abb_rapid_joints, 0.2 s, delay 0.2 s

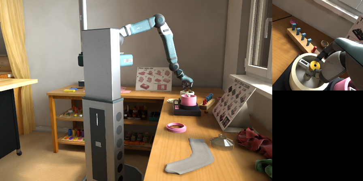R joints 45 61 103 -25 29, 493 -389 905, 29 12 -95, 38 -92 0, 7, tips 10 32 123, 17 64 125, 7 44 64. Torso joints 815. Base. Camera -1168 -913 1224, 84 51 -19, 52 -86 -1
MoveAbsJ [44.9,61.2,103.2,-25.2,28.6], vmax, fine, tool0;
g_MoveTo 6.8;
Set_thumb [9.6,32.2,122.7];
Set_index [17.5,63.7,125.0];
Set_middle [6.5,44.2,63.9];
Set_torso [815.3];
Set_base [0.0,0.0,0.0];

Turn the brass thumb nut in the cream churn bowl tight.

MoveAbsJ [45.7,62.9,105.4,-33.1,40.0], vmax, fine, tool0;
g_MoveTo 0.0;
Set_thumb [23.9,73.2,100.2];
Set_index [23.8,21.5,99.8];
Set_middle [6.5,44.3,63.7];
Set_base [-0.2,0.0,0.0];
